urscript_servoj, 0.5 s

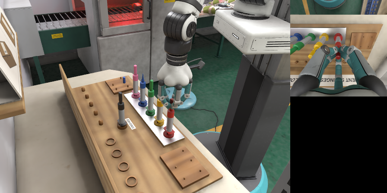R joints -41 34 115 0 31 -19, 417 309 168, 0 0 -100, 51 86 0, 7, tips 0 -12 147, 10 -3 146, 6 9 146, -7 10 146, -12 -4 146. Torso joints 789. Base. Camera 554 879 588, -7 -82 -56, -100 8 1
servoj([-0.7097, 0.5902, 2.0137, 0.0048, 0.5336, -0.3293])
rq_move(244)
set_thumb([0.000, -0.012, 0.147])
set_index([0.010, -0.003, 0.146])
set_middle([0.006, 0.009, 0.146])
set_ring([-0.007, 0.010, 0.146])
set_little([-0.012, -0.004, 0.146])
set_torso([0.789])
set_base([0.000, 0.000, 0.0000])

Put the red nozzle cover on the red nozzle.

servoj([-0.7101, 0.5952, 2.0127, 0.0049, 0.5288, -0.3290])
rq_move(237)
set_thumb([0.000, -0.013, 0.146])
set_index([0.012, -0.003, 0.146])
set_middle([0.007, 0.011, 0.146])
set_ring([-0.008, 0.011, 0.146])
set_little([-0.015, -0.004, 0.146])
set_base([0.000, 0.000, 0.0002])
